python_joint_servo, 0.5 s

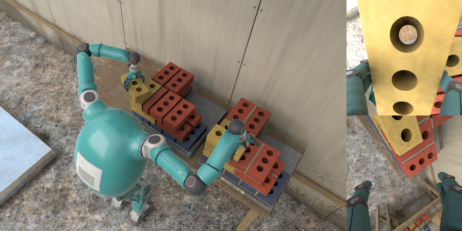R joints 101 134 -60 105 -79 97 -155, 309 -595 466, 26 -26 -93, 85 -39 34, 126, tips 0 -75 146, 12 74 147, -12 74 147. L joints 115 79 -81 121 -70 89 43, 396 218 301, -7 3 -100, 92 -39 -7, 96, tips 0 60 146, 12 -53 147, -12 -53 147. Torso joints 436. Base. Camera -493 -709 1704, 49 34 -80, 60 -80 4
right.servo_j([1.770, 2.334, -1.049, 1.832, -1.372, 1.696, -2.702])
right.gripper.move(0.126)
right.move_thumb(0.000, -0.075, 0.146)
right.move_index(0.012, 0.074, 0.147)
right.move_middle(-0.012, 0.074, 0.147)
left.servo_j([2.011, 1.387, -1.417, 2.114, -1.217, 1.560, 0.752])
left.gripper.move(0.096)
left.move_thumb(0.000, 0.060, 0.146)
left.move_index(0.012, -0.053, 0.147)
left.move_middle(-0.012, -0.053, 0.147)
torso.move(0.436)
base.move(0.000, 0.000, 0.000)

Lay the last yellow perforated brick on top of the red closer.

right.servo_j([1.771, 2.338, -1.052, 1.835, -1.370, 1.695, -2.703])
left.servo_j([2.086, 1.142, -1.438, 2.061, -1.189, 1.491, 1.289])
left.gripper.move(0.082)
left.move_thumb(0.000, 0.021, 0.143)
left.move_index(0.012, -0.023, 0.144)
left.move_middle(-0.012, -0.020, 0.144)
